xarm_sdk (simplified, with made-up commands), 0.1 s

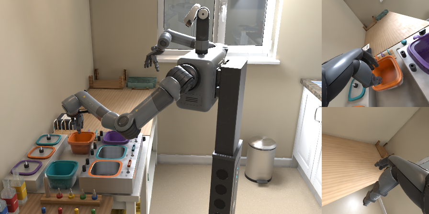R 499 -446 1200, 1 0 -100, 88 -48 1, 96, tips 17 -13 122, 29 106 123, 6 107 125, -18 107 121. L 635 194 1009, 5 -9 -100, -51 86 -10, 32, tips 17 -22 124, 26 -71 124, 6 -71 124, -13 -40 67. Base. Camera -369 1533 1767, 35 -86 -36, -93 -38 1
right.set_servo_cartesian([499.4, -445.7, 1199.6, 179.6, -0.2, 61.1])
right.set_gripper_position(850)
right.move_thumb(16.9, -12.7, 121.9)
right.move_index(29.1, 106.0, 123.5)
right.move_middle(5.6, 107.0, 124.6)
right.move_ring(-18.0, 106.8, 121.1)
left.set_servo_cartesian([635.3, 194.3, 1009.0, -174.4, -0.2, -149.5])
left.set_gripper_position(284)
left.move_thumb(16.6, -22.4, 123.8)
left.move_index(25.7, -70.9, 124.4)
left.move_middle(5.6, -71.0, 124.3)
left.move_ring(-13.1, -40.2, 66.5)
base.move(0.0, 0.0, 0.0)

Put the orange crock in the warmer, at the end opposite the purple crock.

right.set_servo_cartesian([499.4, -445.9, 1199.5, 179.6, -0.2, 61.1])
right.move_thumb(16.8, -12.7, 121.9)
left.set_servo_cartesian([645.9, 172.4, 988.9, -173.9, -0.2, -157.5])
left.set_gripper_position(279)
left.move_thumb(17.0, -22.4, 123.0)
left.move_index(25.6, -70.9, 124.4)
left.move_middle(5.6, -71.5, 124.2)
left.move_ring(-13.1, -40.3, 66.4)
base.move(0.1, 0.0, 0.0)
